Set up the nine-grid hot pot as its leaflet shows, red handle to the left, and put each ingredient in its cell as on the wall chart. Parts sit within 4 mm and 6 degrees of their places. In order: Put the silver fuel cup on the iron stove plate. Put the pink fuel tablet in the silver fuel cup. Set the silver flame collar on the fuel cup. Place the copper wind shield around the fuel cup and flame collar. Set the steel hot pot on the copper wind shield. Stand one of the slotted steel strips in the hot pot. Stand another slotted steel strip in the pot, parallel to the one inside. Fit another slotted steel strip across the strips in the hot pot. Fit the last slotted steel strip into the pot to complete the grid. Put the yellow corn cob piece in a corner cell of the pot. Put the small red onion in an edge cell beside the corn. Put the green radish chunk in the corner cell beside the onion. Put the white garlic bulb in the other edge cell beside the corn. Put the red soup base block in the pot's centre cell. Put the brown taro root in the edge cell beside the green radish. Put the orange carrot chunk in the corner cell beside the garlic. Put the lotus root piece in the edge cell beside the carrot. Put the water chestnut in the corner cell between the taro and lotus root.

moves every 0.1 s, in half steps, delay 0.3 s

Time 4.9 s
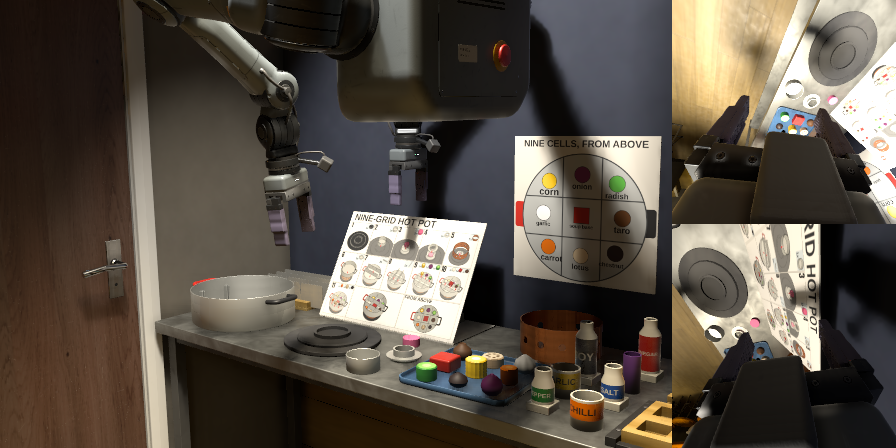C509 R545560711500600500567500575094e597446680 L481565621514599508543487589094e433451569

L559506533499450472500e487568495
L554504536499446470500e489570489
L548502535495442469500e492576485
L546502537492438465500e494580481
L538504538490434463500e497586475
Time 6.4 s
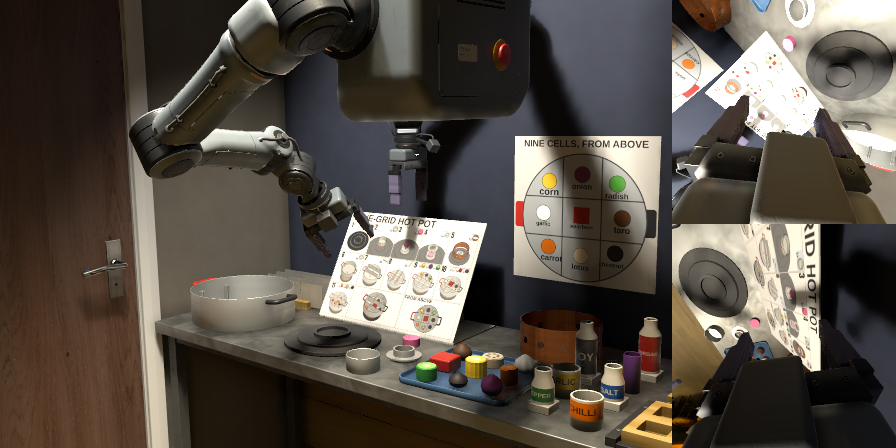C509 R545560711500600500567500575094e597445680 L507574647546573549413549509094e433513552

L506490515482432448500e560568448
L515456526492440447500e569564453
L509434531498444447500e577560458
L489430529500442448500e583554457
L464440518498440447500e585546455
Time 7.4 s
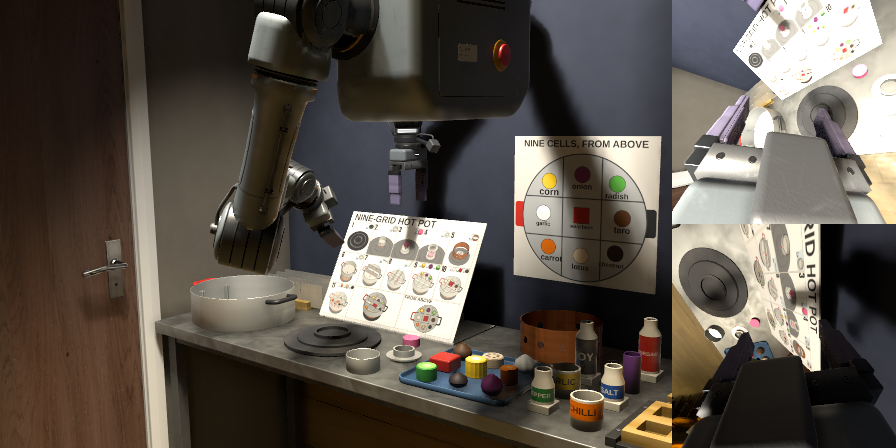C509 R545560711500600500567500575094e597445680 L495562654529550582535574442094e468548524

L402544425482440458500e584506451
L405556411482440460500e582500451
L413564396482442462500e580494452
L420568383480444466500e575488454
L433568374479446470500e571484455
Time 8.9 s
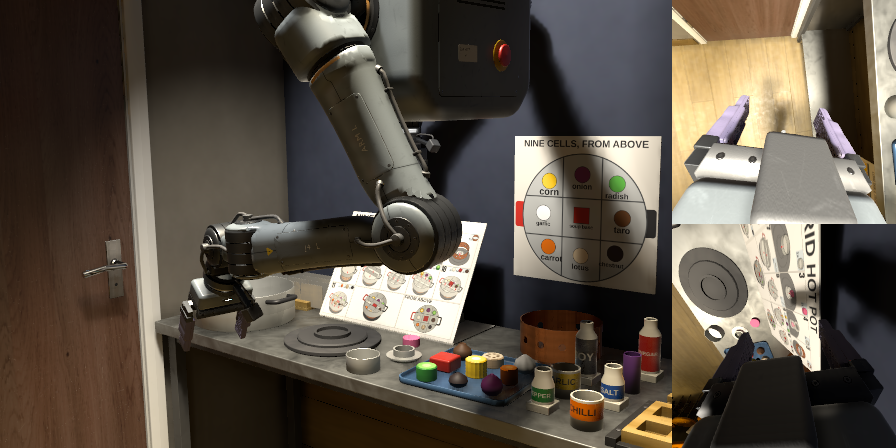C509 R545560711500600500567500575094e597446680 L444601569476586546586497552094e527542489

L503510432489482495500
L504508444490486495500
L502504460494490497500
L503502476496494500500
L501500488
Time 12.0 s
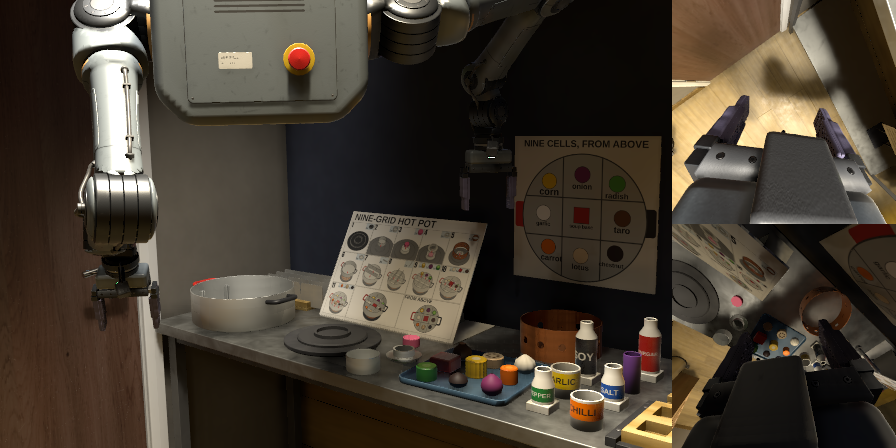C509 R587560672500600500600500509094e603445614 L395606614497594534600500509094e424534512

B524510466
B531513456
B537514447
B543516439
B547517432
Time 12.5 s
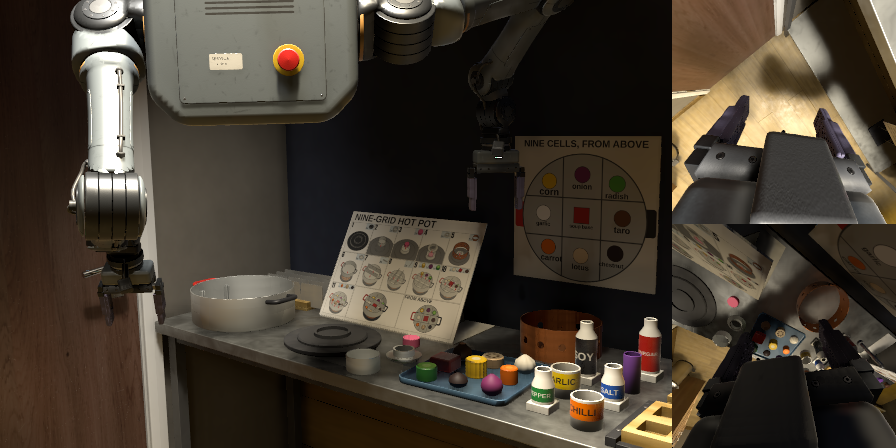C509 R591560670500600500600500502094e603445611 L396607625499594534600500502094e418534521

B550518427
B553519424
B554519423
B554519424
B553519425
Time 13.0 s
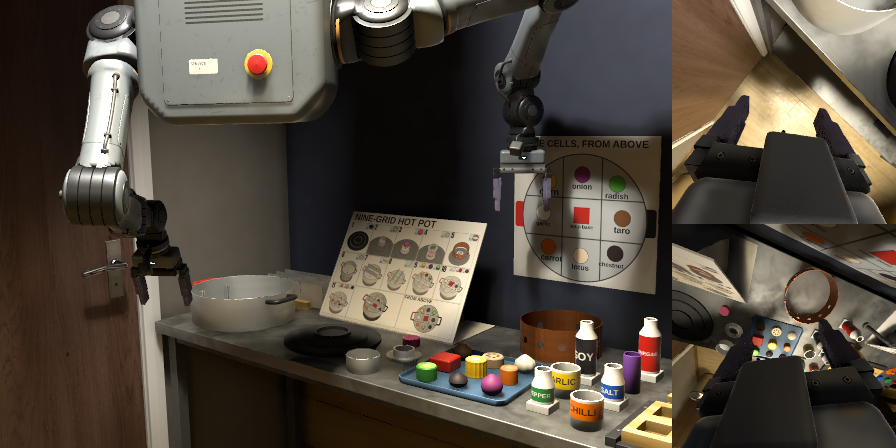C509 R605560662500600500598500478094e603445602 L405606665507594534598500478094e401534559

B550518428
B546516433
B541515440
B536514448
B529512458
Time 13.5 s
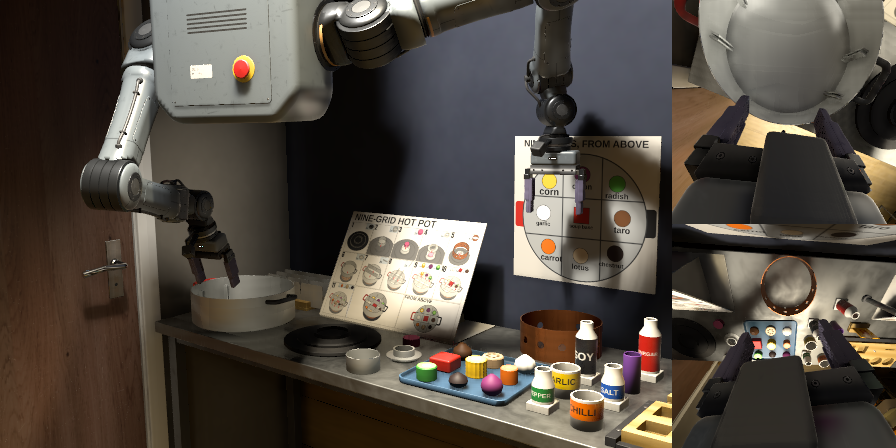C509 R618560650500600500588500453094e600445591 L425606705516594531588500453094e394534608

B522509468
B515506479
B507503490
hold
hold
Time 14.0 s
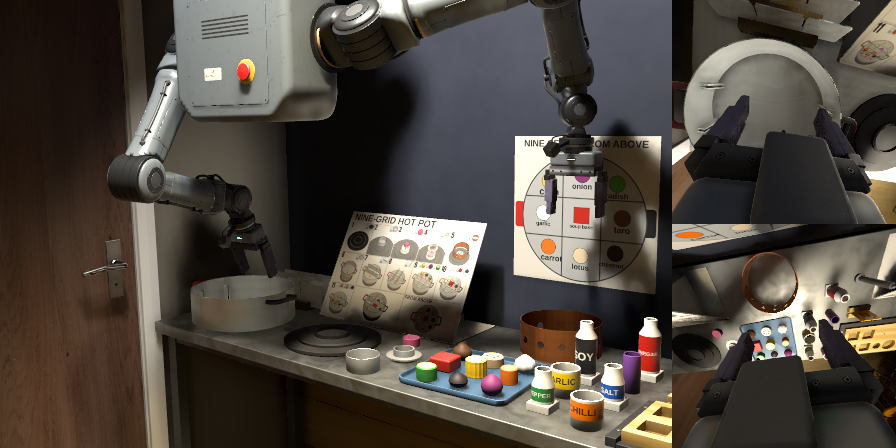C509 R626559638500600500577500436094e596445585 L449606732522594526576500436094e397534640

hold
hold
hold
hold
R500494500 L500494500
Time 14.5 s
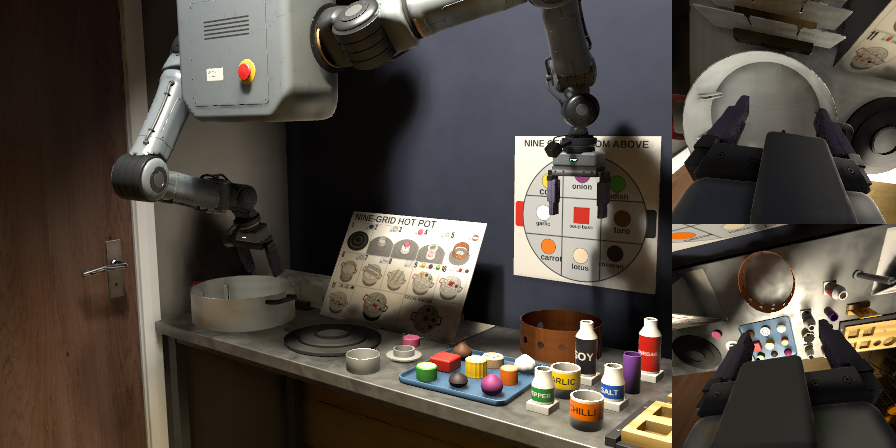C509 R626560637500600500575500434094e596445585 L451606734522594526575500434094e398534643

R500480500e500482500 L500480500e500482500
R500464500e500464500 L500466500e500464500
R502452502e500454500 L500454500e502456500
R500452500e498456498 L500452500e502458498
R500456500e498458498 L500456500e500460498
R500462500e500462500 L500460500e500462500
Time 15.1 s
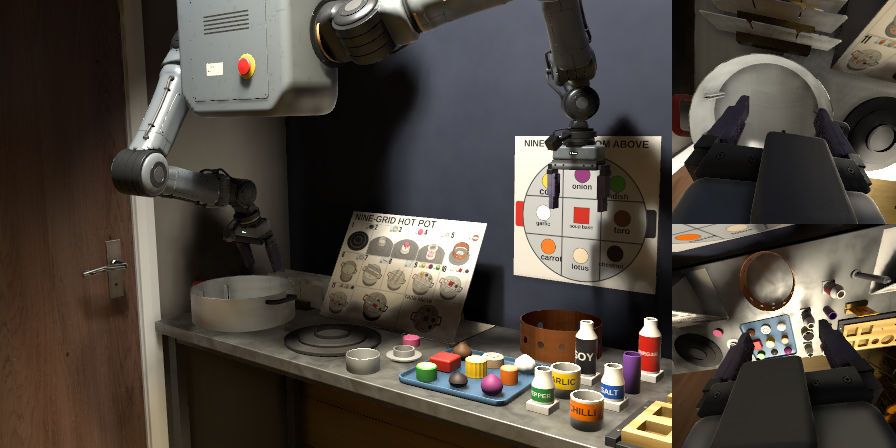C509 R626556637500600500575500434094e596441585 L451603734522594526575500434094e398530643

R500462500e500462500 L500460500e500462500
R500462500e500462500 L500462500e500460500
R500470500e502464502 L500470500e498460502
R500486500e504476504 L500484500e498472504
hold
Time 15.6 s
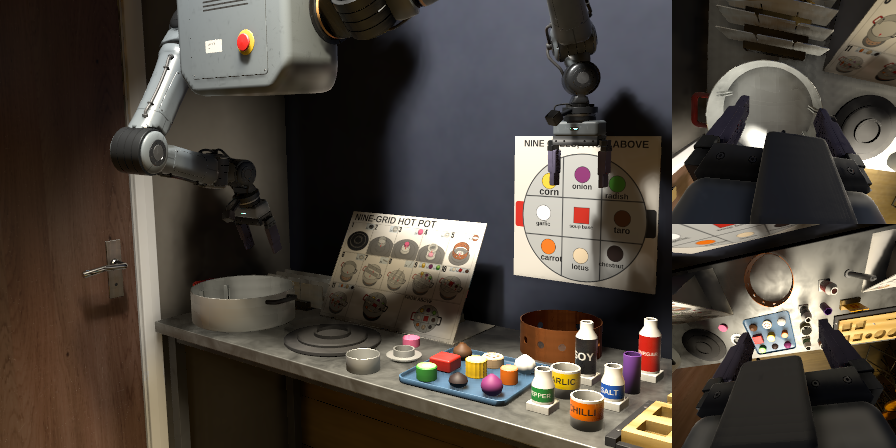C509 R626543637500600500575500434094e595430584 L451590734522594526575500434094e398519642

hold
hold
hold
L500500500
R500500498
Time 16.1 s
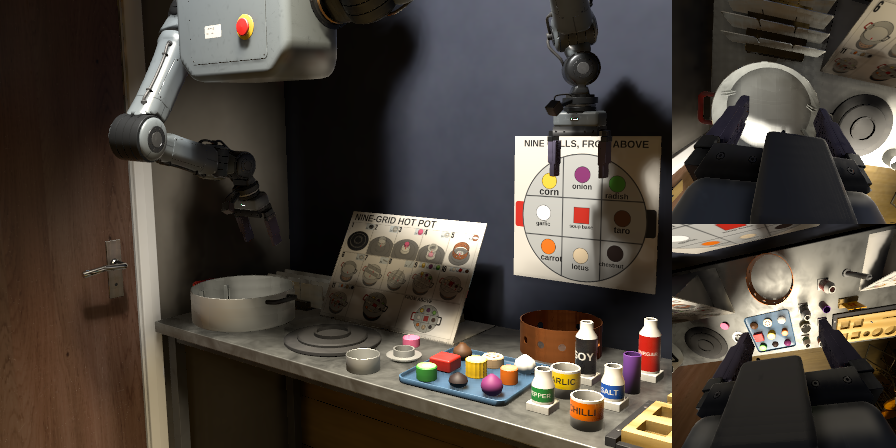C509 R626539637500600500575500434094e596425585 L451586734522594526575500434094e398514643

R499506494500498500500
R500516486502496498500
R498528478504496496500
R497538472507494495500
R494546465507492495500
R488554460507492493500
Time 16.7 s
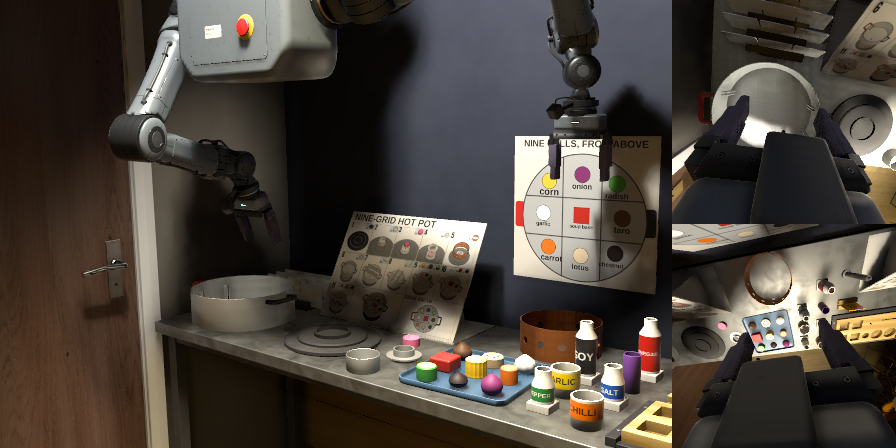C509 R626541635501600501577500436094e596426584 L452586734522594526575500434094e398514643

R482562458509490493500
R473570457509490491500
R463576456507490489500
R450582456507490489500
R440582459507492489500e461574435
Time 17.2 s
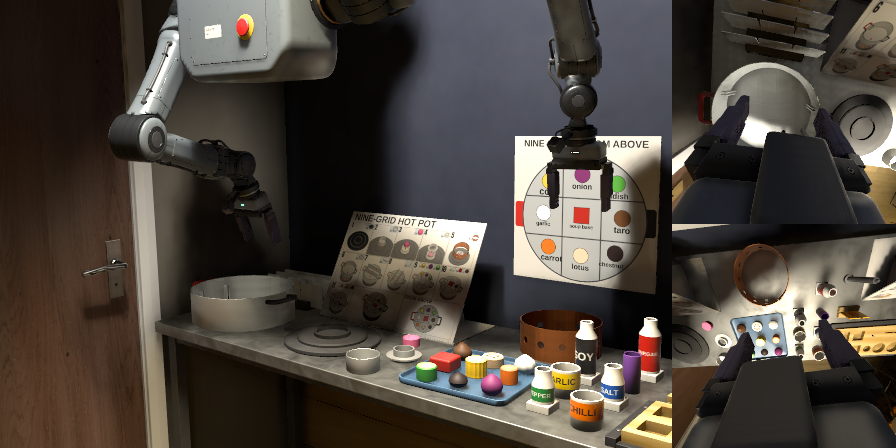C509 R623556624506599508582500442094e593435571 L451586734522594526575500434094e398514643

R427582466505494490500e451578436
R414582475505494490500e446580444
R402578479503496490500
R393572486499496492500
R384564495497498494500
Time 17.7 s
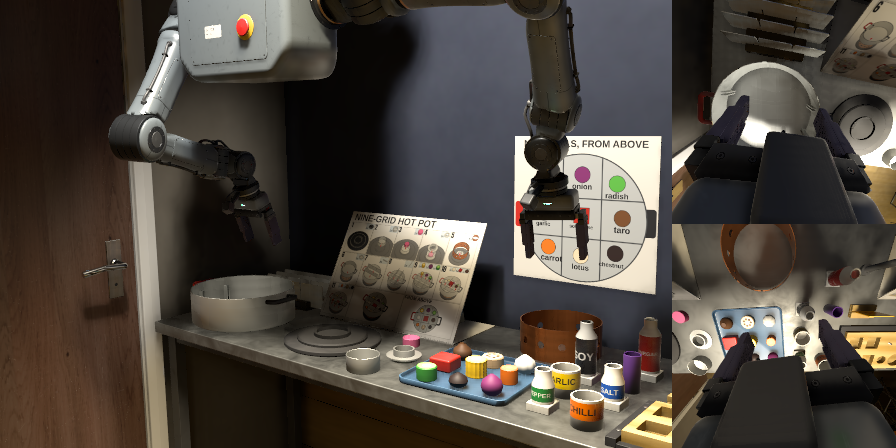C509 R607579613515598515586495449094e583454554 L452586734522594526575500434094e398514643

R377554505496500496500
R370544510494500499500e418576475
R369534518494500501500e415574483
R369526522493500505500e418568493
R372516526491500507500e422562499
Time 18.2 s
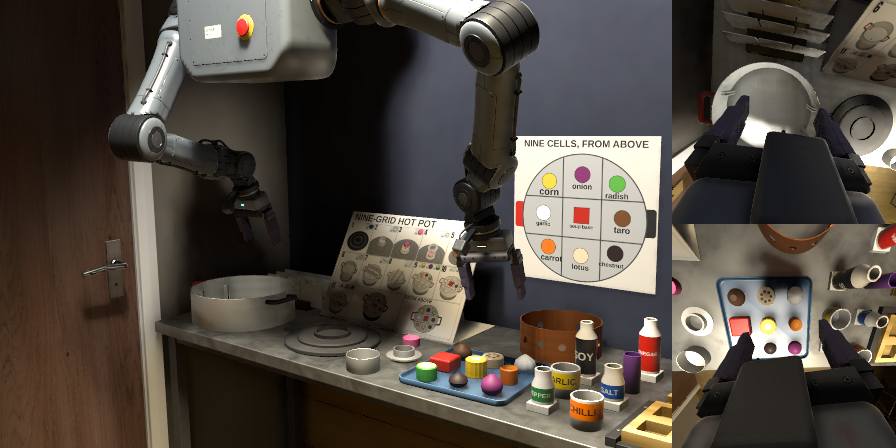C509 R575597612520597513586489451094e565476543 L451586734522594526575500434094e398514643

R378506531491500509500e425556504
R384498534493500511500e429550508
R394492533493498513500e434542511
R404488530495498513500e442536514
R418486529495498511500e450530513
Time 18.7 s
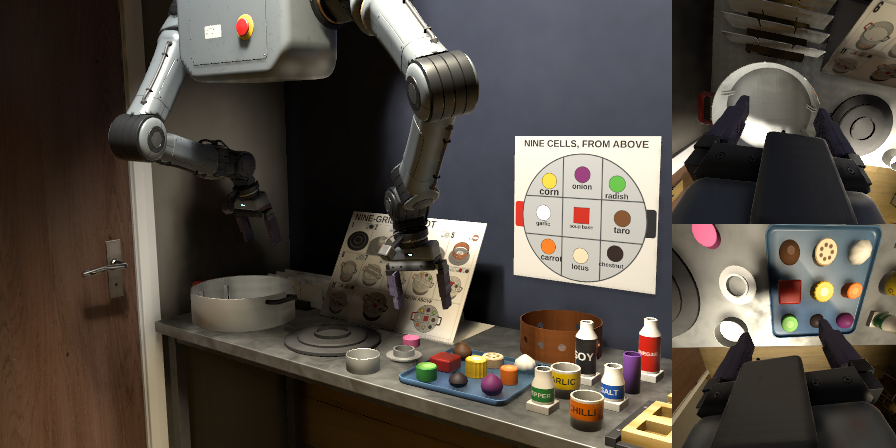C509 R540602619514599506587490452094e542494541 L451586734522594526575500434094e398514643

R431486525495498511500e456526513
R445488520497498510500e464520512
R460490516499498508500e475512507
R475492509e485508506
Re492504503
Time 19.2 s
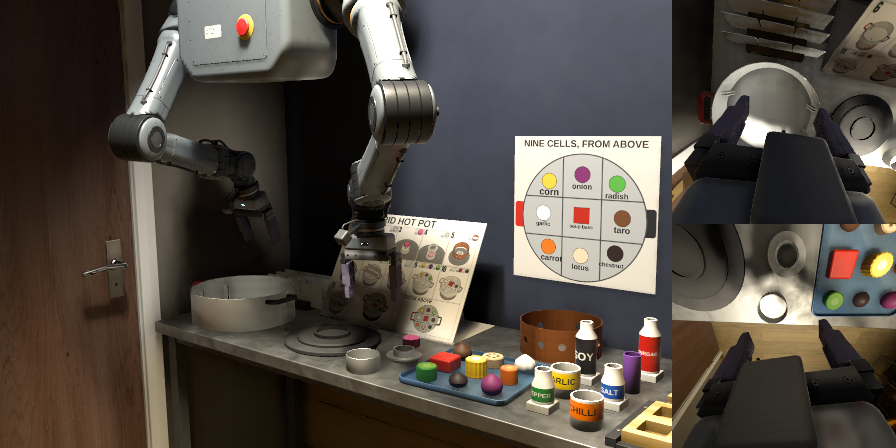C509 R518598626504600501589497454094e527504545 L451586734522594526575500434094e398514643

hold
R500500500
hold
hold
R500512500
R500530500498500500500
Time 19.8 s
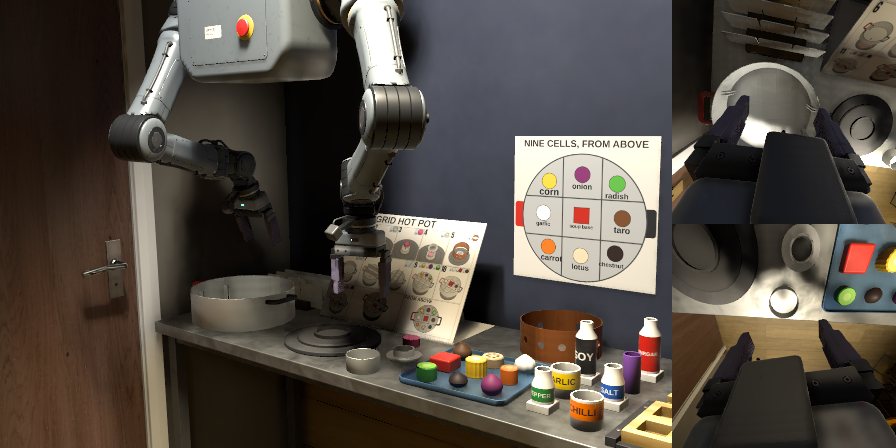C509 R512597628500600501589500455094e524505546 L451586734522594526575500434094e398514643

R500550500
R500566500
R502576500
R502578502
R500564500
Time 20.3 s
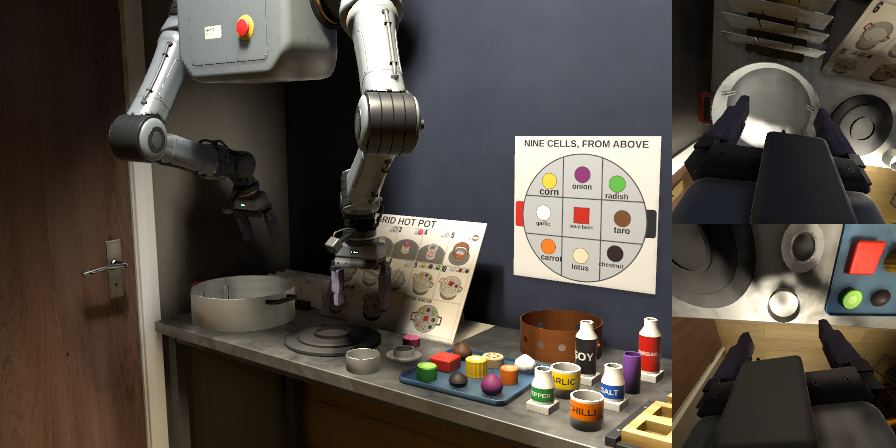C509 R512603628500600500589500455094e522508548 L451586734522594526575500434094e398514643

R500546500
R500528500500500502500
hold
hold
hold
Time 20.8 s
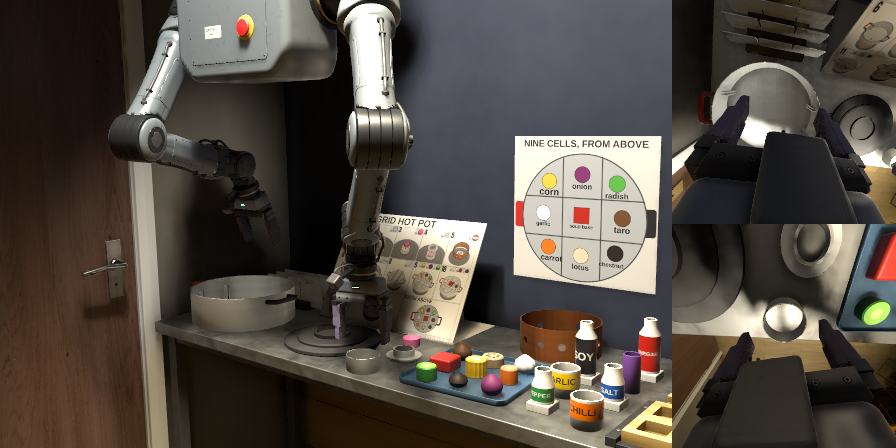C509 R512622628500600499589500455094e518514555 L451586734522594526575500434094e398514643

hold
R500514498
R500526498
R500534500
R500536500502500498500
R500532500
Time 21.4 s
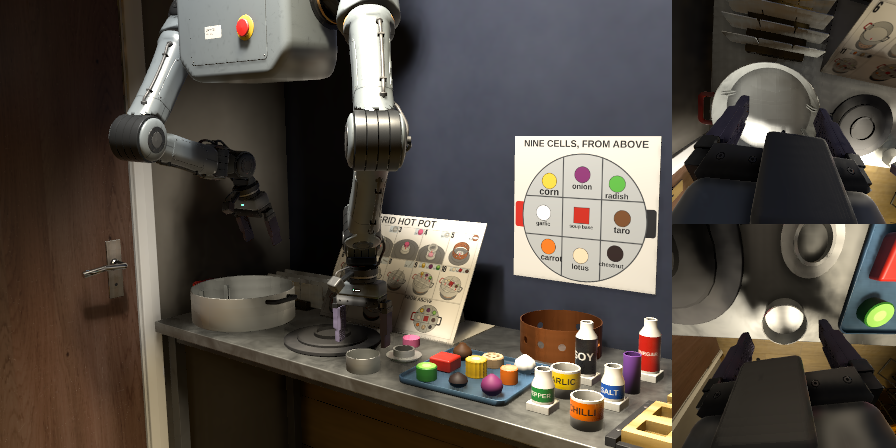C509 R513624628499600499589500455094e517515556 L451586734522594526575500434094e398514643

R500522500500500500500e505508513
R500512502
R502504500
hold
R500498498500500500471
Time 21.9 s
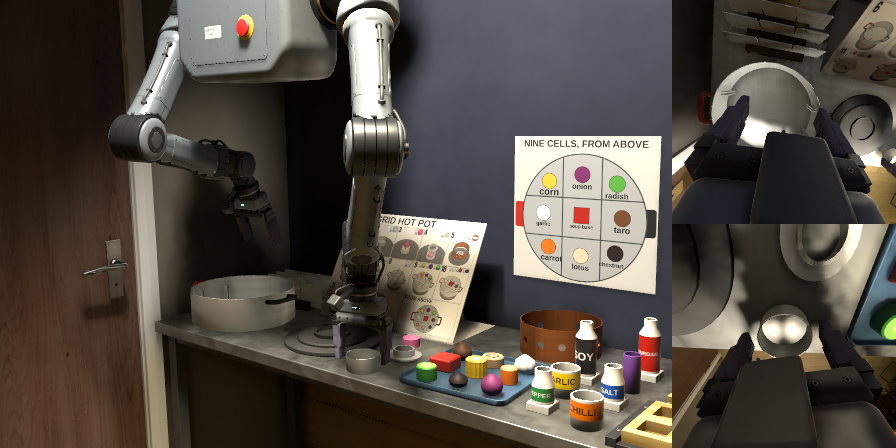C509 R512632628500600500589500455094e517518560 L451586734522594526575500434094e398514643

hold
R500500500
hold
hold
hold
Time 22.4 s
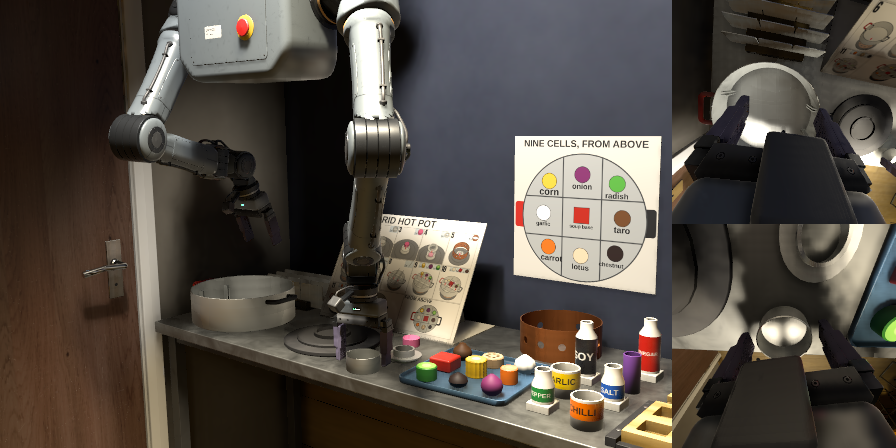C509 R513633628500600500589500455090e517518560 L451586734522594526575500434094e398514643

hold
R500500500500500500492
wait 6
R500476502
R497452508
R489448527500496500500
R480456552500494500500
R473472580500492500500
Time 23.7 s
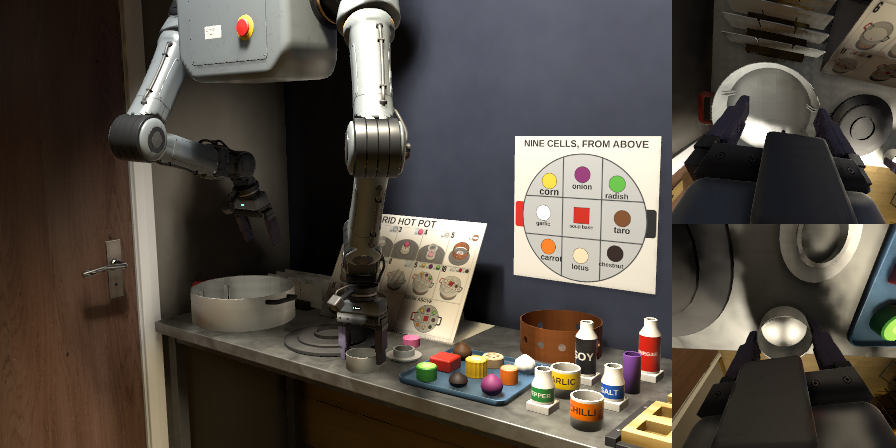C509 R512631628500600500589500455071e518517559 L451586734522594526575500434094e398514643

R467488597500490500500
R464494605500488500500
R463494603500488500500
R465496601500490500500
R465498599500490500500
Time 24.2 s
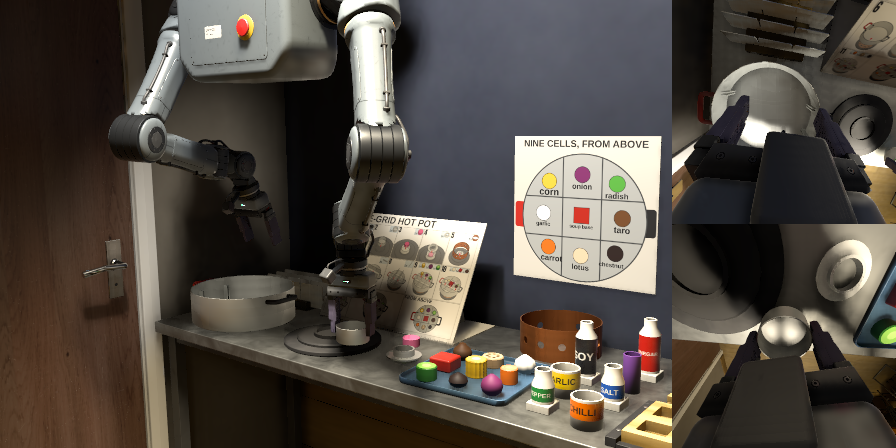C509 R507621644500600500592500460071e518522567 L451586734522594526575500434094e398514643

R471500583500492500500
R479504560500494502500
R489504529
hold
hold
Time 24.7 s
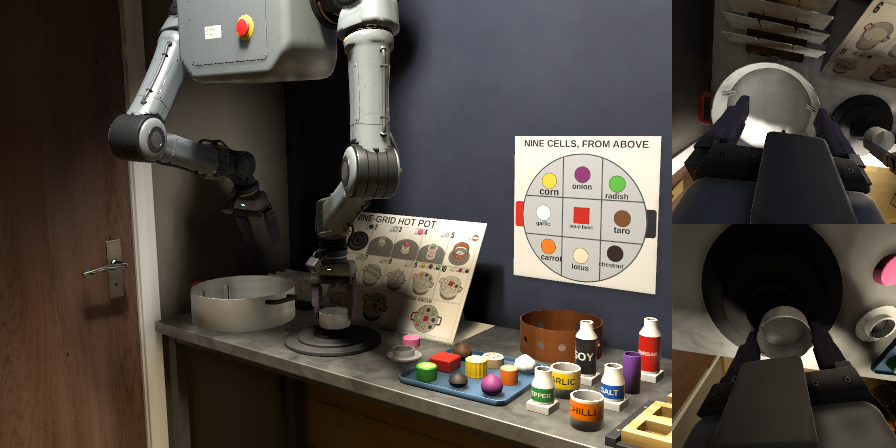C509 R498621669500600500595499469071e516530591 L451586734522594526575500434094e398514643

hold
R500510500
R502520500
R502520500
R502518500
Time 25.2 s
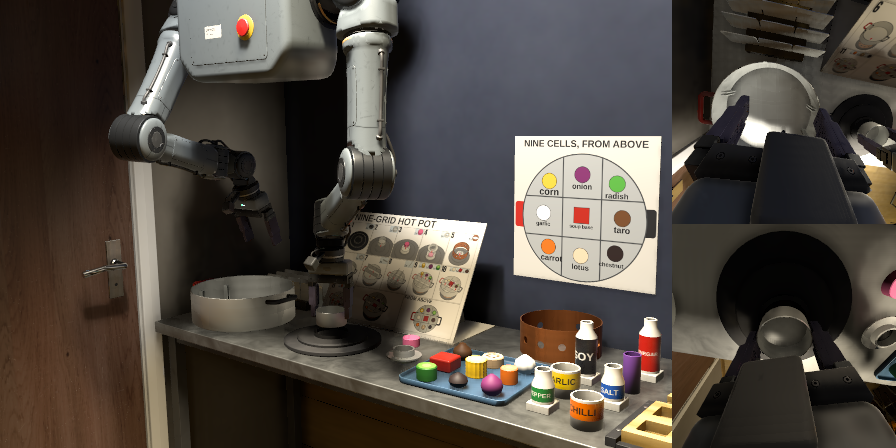C509 R496621675500600500596500471071e515531594 L451586734522594526575500434094e398514643

R500516500
R500514500
hold
hold
hold
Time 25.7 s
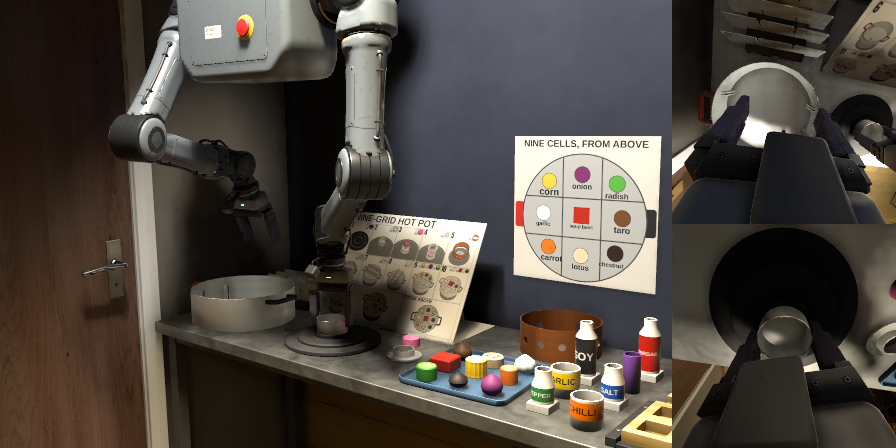C509 R496627675500600499596500471071e514531596 L451586734522594526575500434094e398514643

R500500500500500498513
hold
hold
hold
hold
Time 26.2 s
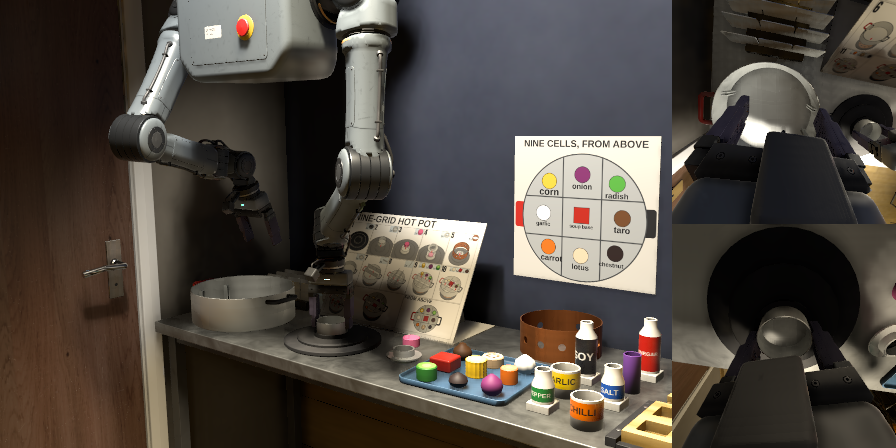C509 R496628675500600500596500471071e514531597 L451586734522594526575500434094e398514643

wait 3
R500478500
R502454500502500500500
R512442497506500499500
R529440495513502495470
R549460493521504492500
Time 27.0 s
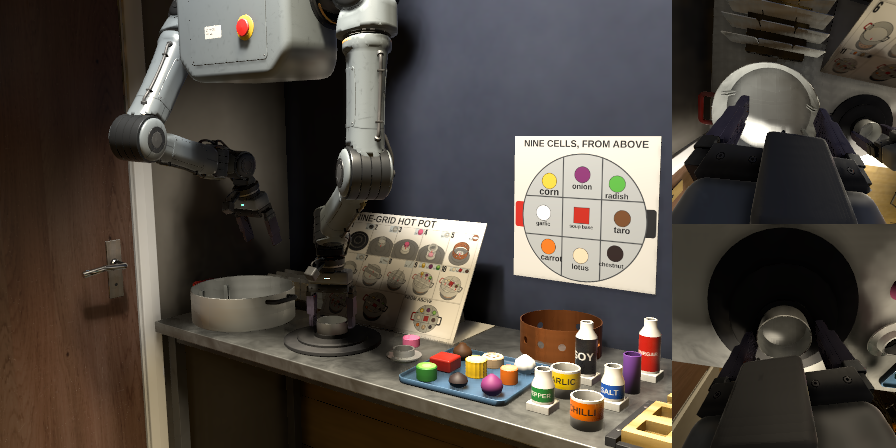C509 R496626675500600500596500471084e514531596 L451586734522594526575500434094e398514643

R563486493527506489500
R569506491532508487500e559480456
R569518491532508485500
R573522492532508485500
R571522492534508488500
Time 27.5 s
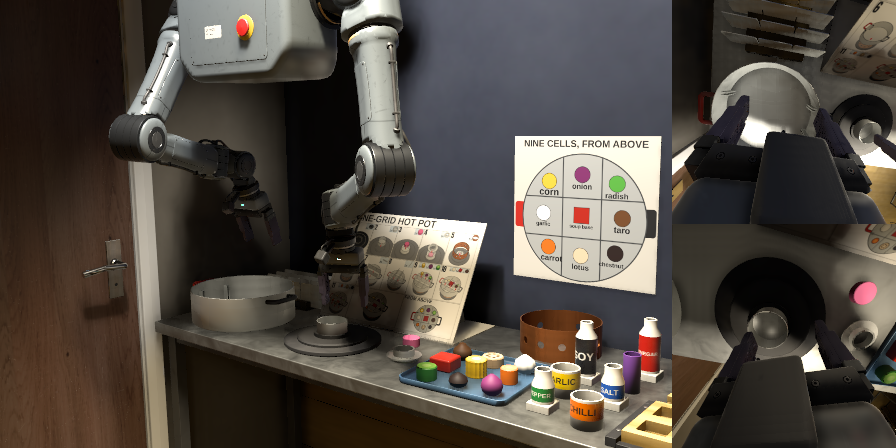C509 R506614674506599515595499468084e524528584 L451586734522594526575500434094e398514643

R570522489534506488500
R570520489532506487500
R570520489532508487500
R568518489532508487500
R555516490525506489500
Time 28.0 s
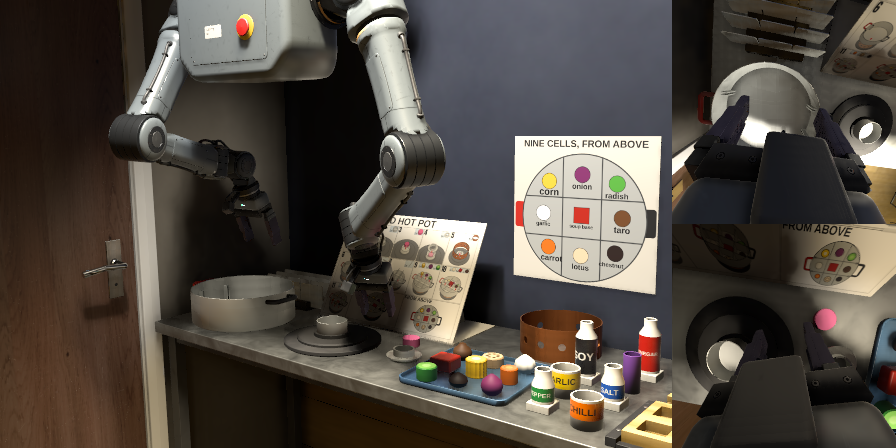C509 R525619671520588543592498461054e535523575 L451586734522594526575500434094e398514643

R541512492519504490500
R520506498511502495500
R506502499
hold
hold
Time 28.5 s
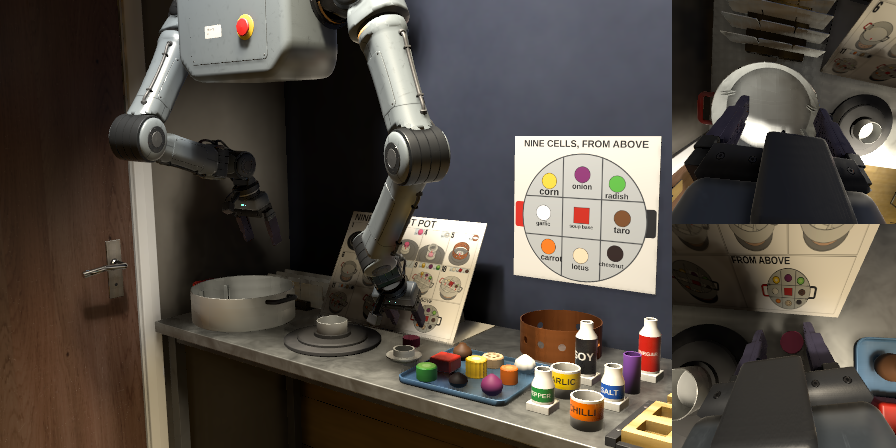C509 R542624669532572562589499455054e536522573 L452586734522594526575500434094e398514643

R500516500
R502530498
R502532498
R500526498
R500516500
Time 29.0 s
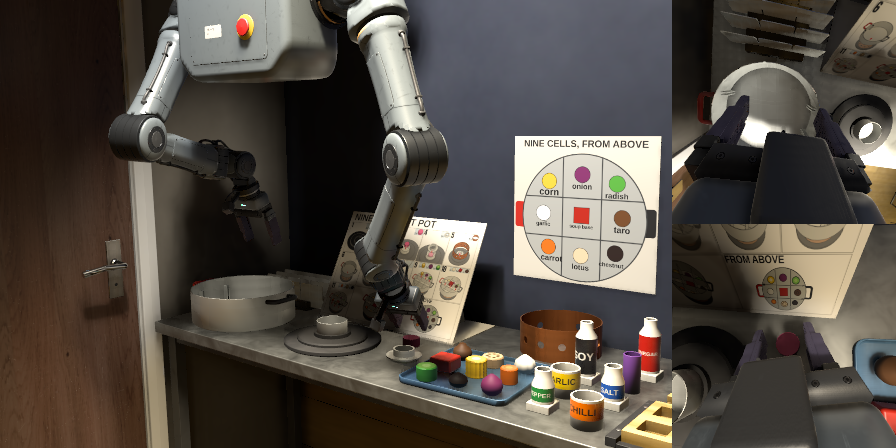C509 R543626669532571563589500455054e535523574 L452586734522594526575500434094e398514643

hold
R500500500
R500500498500500500478
hold
R500500500
hold
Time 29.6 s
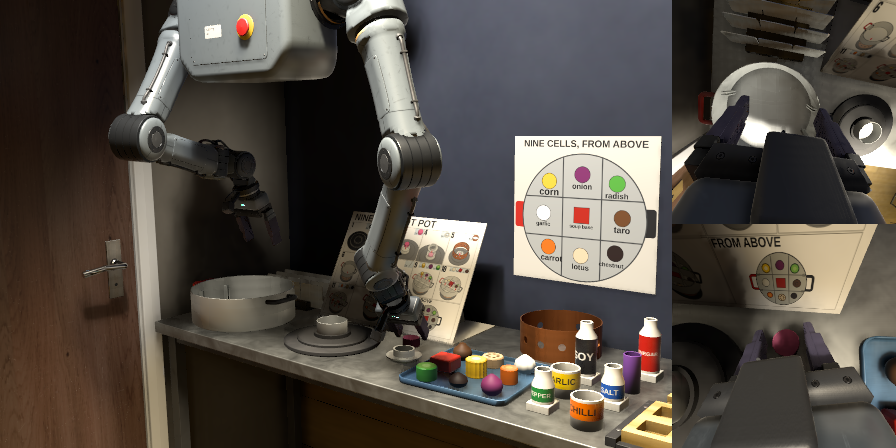C509 R543631669532571563589500455054e533525577 L451586734522594526575500434094e398514643

hold
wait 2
R500500500500500500492
hold
hold
R498478500
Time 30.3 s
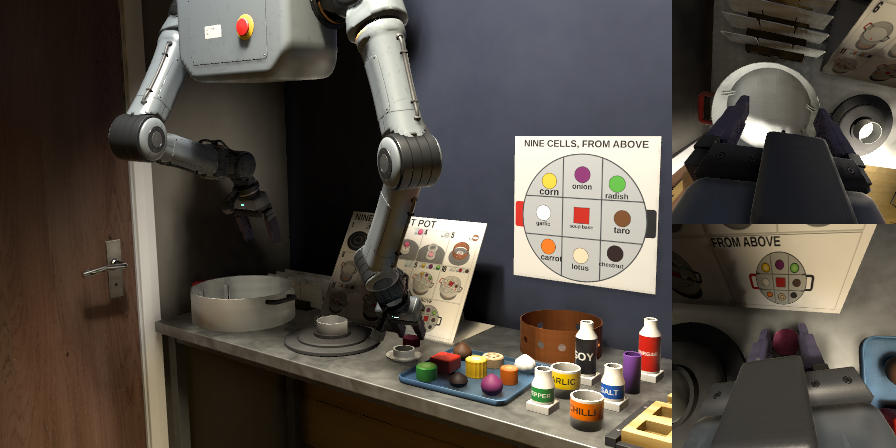C509 R543631669532571563589500455039e533525577 L451586734522594526575500434094e398514643

R494456501
R473450505500494500500e517486474
R447454510502488500500e510490481
R424460516502484500500
R405468520500480500500
R399472521500478500500
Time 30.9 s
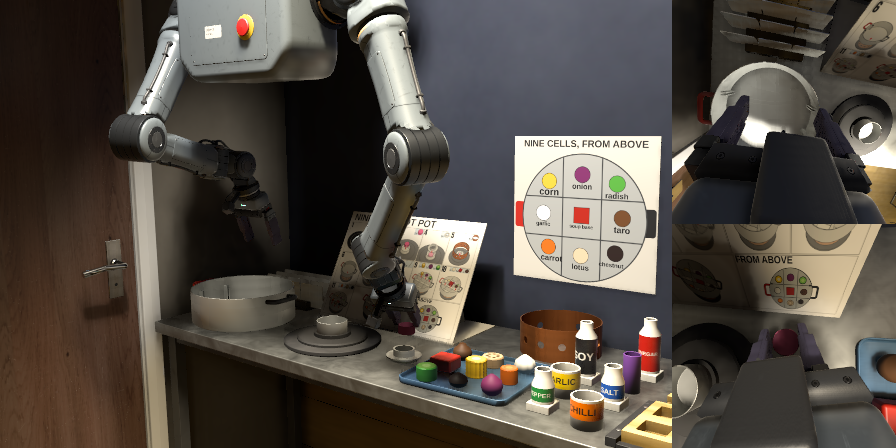C509 R539622669530571564591500458039e535522573 L452586734523594526575500434094e398514643

R399476519500478500500
R401480519500478500500
R403484520500480500500
R420492515500484500500e480510518
R440500512500488500500
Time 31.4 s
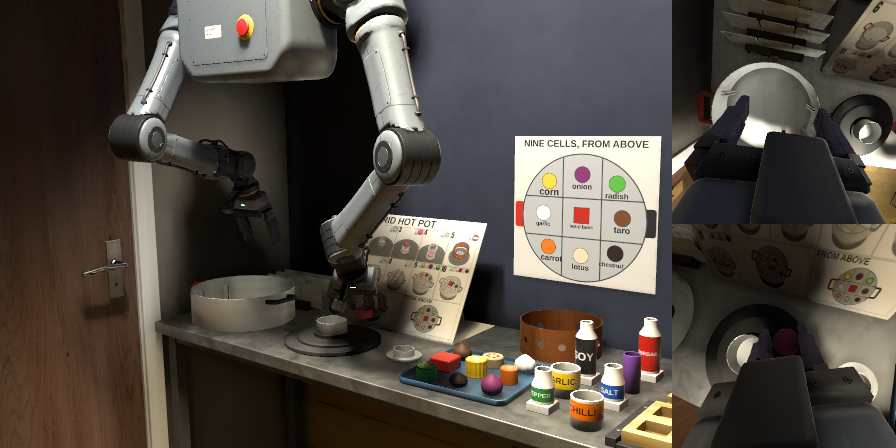C509 R513614674517571568597500476039e531523571 L451586734522594526575500434094e398514643

R471502507500492500500
hold
hold
hold
R500514500498500500500
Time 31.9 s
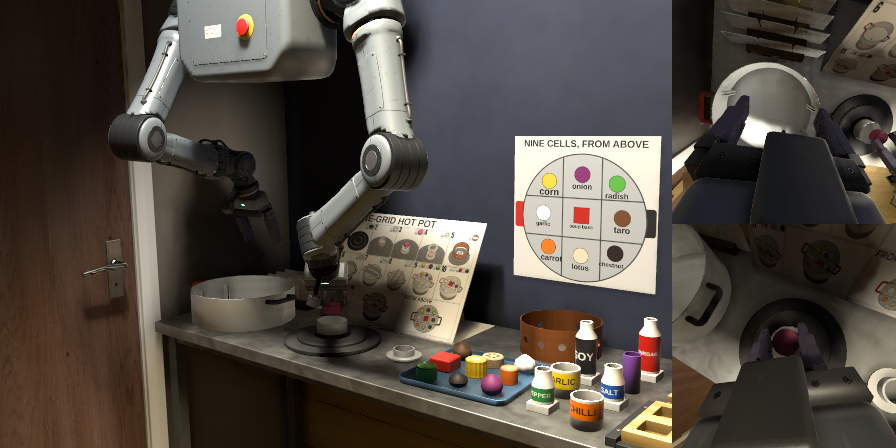C509 R496613678509571570599499488039e526525575 L451586734522594526575500434094e398513643

R500528500494500501500
R500534500
R500534500498500500500
R500528500
R500522500
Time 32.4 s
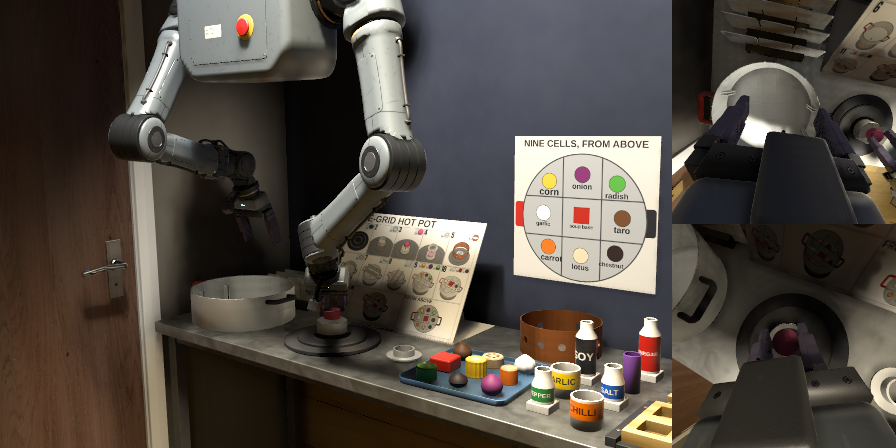C509 R497617678509573568599500488039e526525576 L451586734522594526575500434094e398513643

R500512500
hold
hold
R502500500500500500510
R500500500500500500503
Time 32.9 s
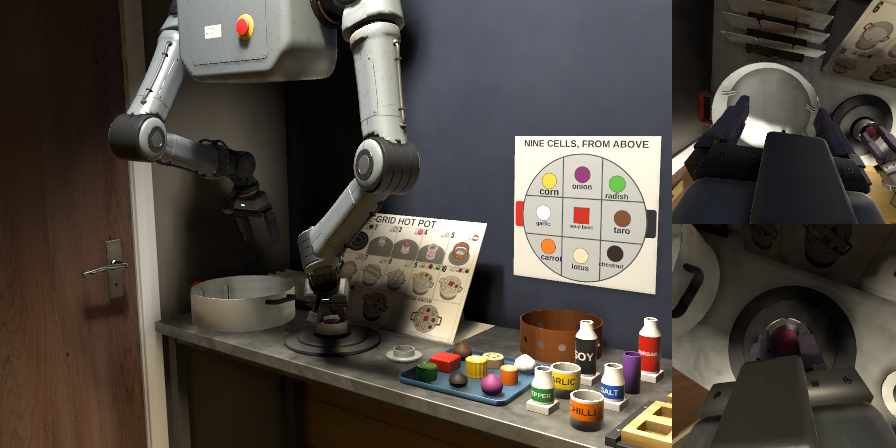C509 R496623678509573568599500488039e523527580 L451586734522594526575500434094e398513643

hold
hold
hold
hold
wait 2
R502478498
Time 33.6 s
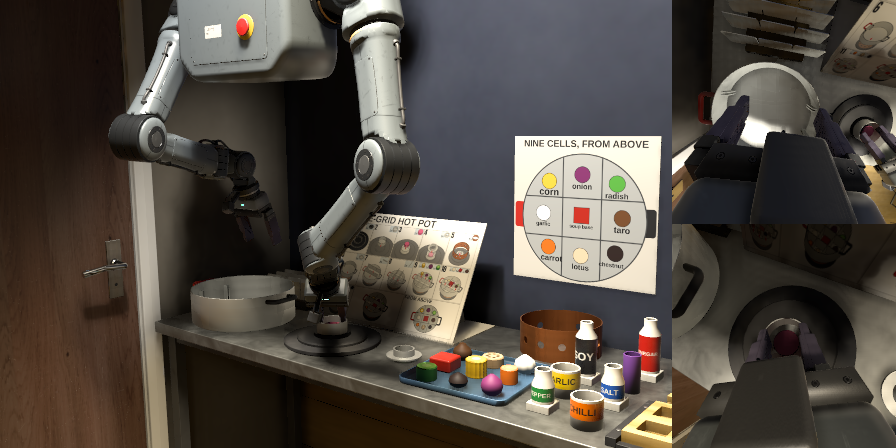C509 R496623678509573568599499488042e523527580 L451586734522594526575500434094e398513643

R504456496498502500500
R518450486492504503500
R531454475483508506521
R546476463477510508500
R553502454473512509500e537484478
R558520450471514509500e536486486
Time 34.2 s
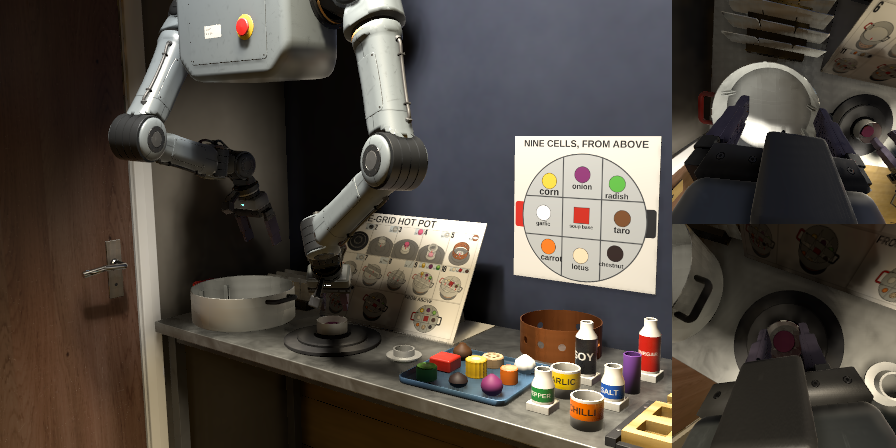C509 R498615676509575566599500486042e526525575 L451586734522594526575500434094e398513643

R558526452469514509500
R558528452469514511500
R558528452469514511500
R556526450469514509500
R556526450471514509500
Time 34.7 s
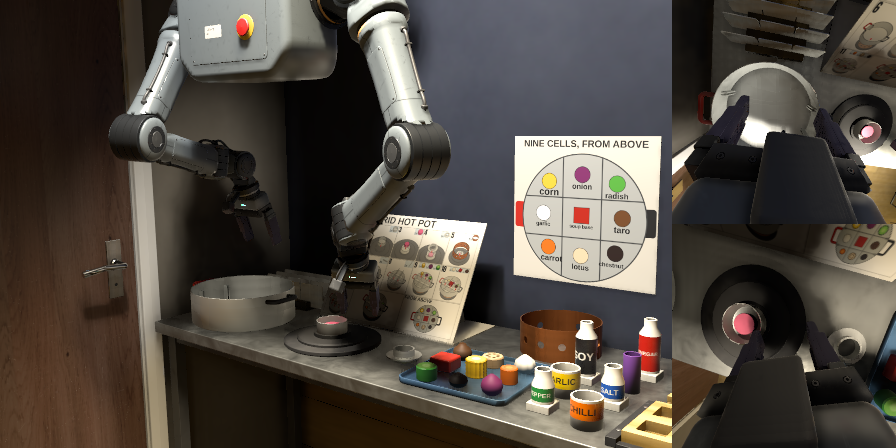C509 R514616663509591540596503473063e535520569 L451586734522594526575500434094e398514643

R556524450471514511500
R554522452471512509500
R543520460475510507500
R532516469481508506500
R518508484489504505500
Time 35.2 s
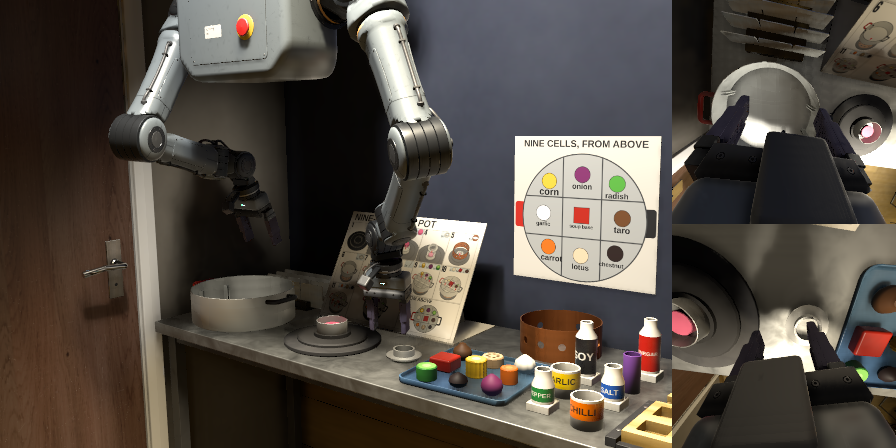C509 R530623649504599512591502459063e536519567 L451586734522594526575500434094e398514643

R505502494496502502500
hold
hold
R500518502
R500534502
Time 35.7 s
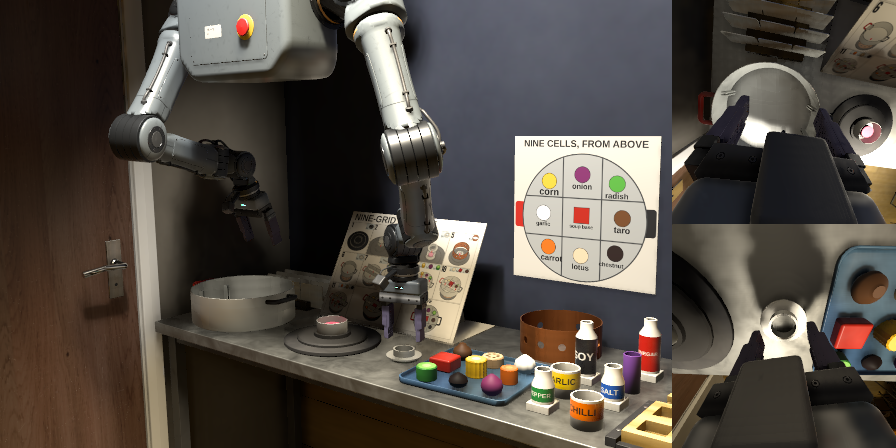C509 R535626643500600500589500454063e533521569 L451586734522594526575500434094e398514643

R500536502
R500530500
R500516500
hold
R500500500
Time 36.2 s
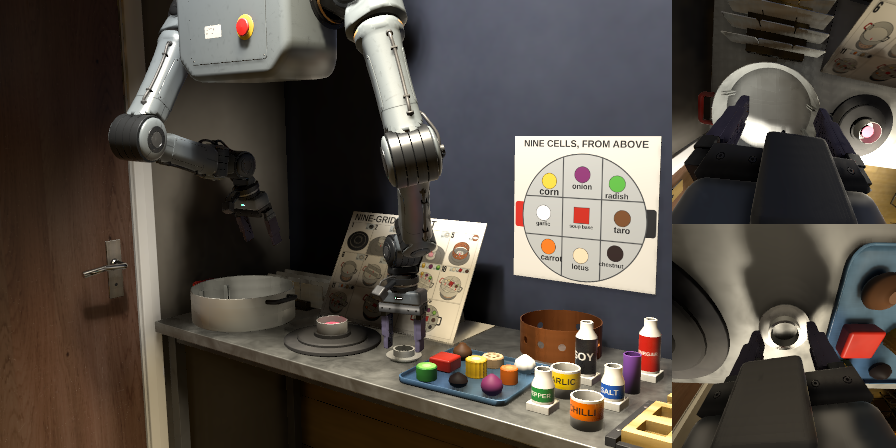C509 R535633644500600500589500454063e533522572 L451586734522594526575500434094e398514643

R500500500500500500477
hold
hold
hold
hold
hold
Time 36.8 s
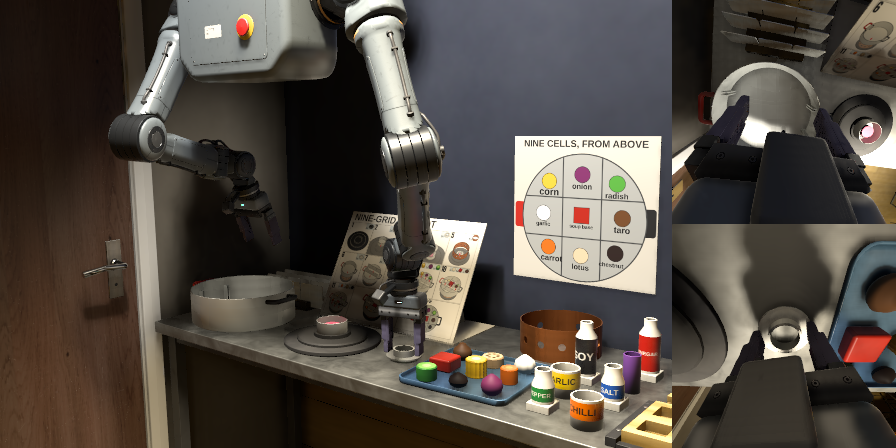C509 R535634643500600500589500455054e533523573 L451586734522594526575500434094e398514643

hold
R500500500500500500492
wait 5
R500476500
R493450505e504490478
R474444519500496500500
R453450539500492500500
R431460557500492500500
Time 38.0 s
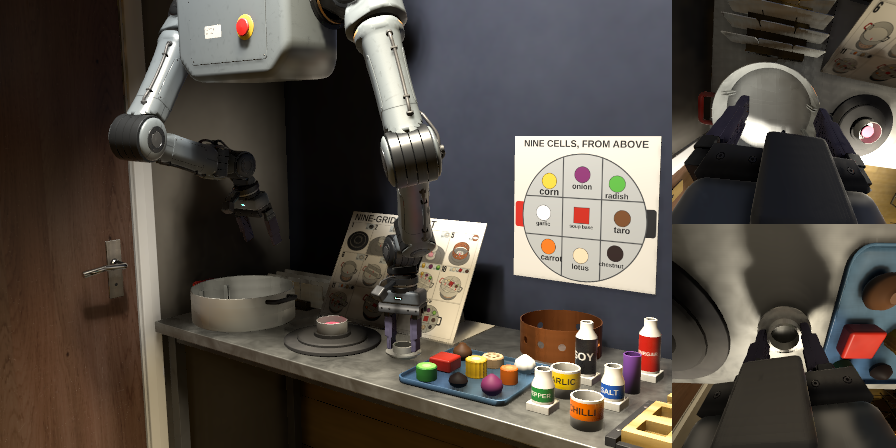C509 R535632644500600500589500455046e533522572 L451586734522594526575500434094e398514643

R420468566500490500500
R418470568500490500500
R416472569500490500500
R416476567500488502500
R420482566500488502500
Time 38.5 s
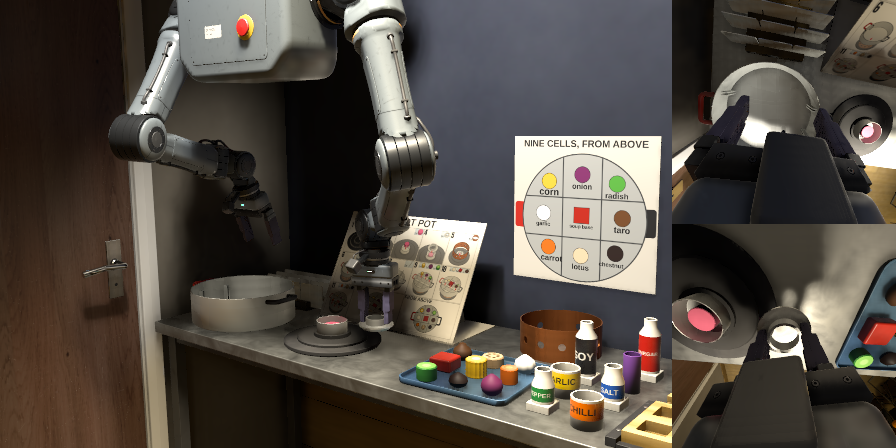C509 R519618657500600500592500462046e531524575 L451586734522594526575500434094e398514643

R434498553500492500500
R451510539500494500500
R474508521
hold
hold
